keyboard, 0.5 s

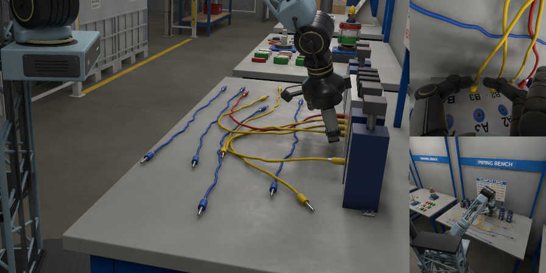R 337 412 1242, 30 92 25, 1 -27 96, 19, tips 0 -22 158, 30 123 159, 0 20 160, -30 122 159. Base. Camera 1293, 1 33 94, 100 -4 0

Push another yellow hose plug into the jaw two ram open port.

> a31 r32 w97 k2 q16 j1 x1 index 0 1 -1 middle 0 -1 0
